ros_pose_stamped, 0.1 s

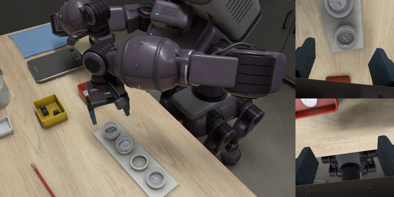R 594 -55 110, 0 0 -100, 0 -100 0, 94. L 707 205 104, 3 14 -99, 97 -25 0, 85. Camera 902 692 628, -41 -61 -67, -83 56 -1
right_pose: {position: {x: 0.5942, y: -0.0546, z: 0.1096}, orientation: {x: -1.000, y: 0.000, z: 0.001, w: 0.002}}
right_gripper: {position: 0.0940}
left_pose: {position: {x: 0.7067, y: 0.2050, z: 0.1035}, orientation: {x: -0.787, y: -0.613, z: -0.057, w: 0.045}}
left_gripper: {position: 0.0850}

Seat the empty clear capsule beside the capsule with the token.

right_pose: {position: {x: 0.5940, y: -0.0543, z: 0.1097}, orientation: {x: -1.000, y: 0.000, z: 0.001, w: 0.002}}
left_pose: {position: {x: 0.6962, y: 0.2146, z: 0.1275}, orientation: {x: -0.787, y: -0.613, z: -0.057, w: 0.045}}
